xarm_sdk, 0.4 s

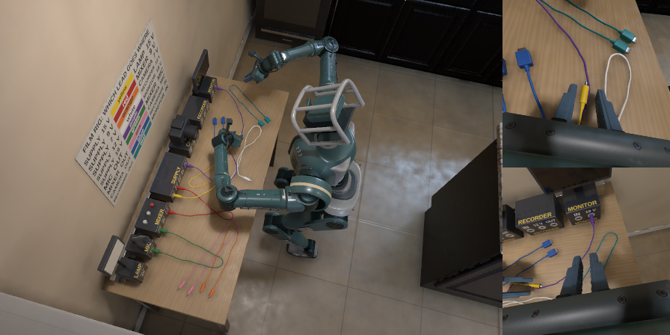R 442 -331 981, 61 0 -79, -1 -100 0, 12. L 431 -112 816, -18 -69 -70, -97 25 0, 29. Base. Camera 138 848 2429, 10 -44 -89, -97 -25 2
right.set_servo_cartesian([442.3, -331.0, 981.1, -179.8, -37.5, -0.7])
right.set_gripper_position(96)
left.set_servo_cartesian([430.7, -112.4, 816.1, -179.6, -45.2, -105.0])
left.set_gripper_position(226)
base.move(0.0, 0.0, 0.0)

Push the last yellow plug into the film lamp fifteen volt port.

right.set_servo_cartesian([442.2, -330.9, 981.2, -179.7, -37.6, -0.6])
left.set_servo_cartesian([429.3, -122.3, 792.6, -179.4, -45.3, -104.8])
left.set_gripper_position(209)
base.move(0.2, 0.0, 0.0)
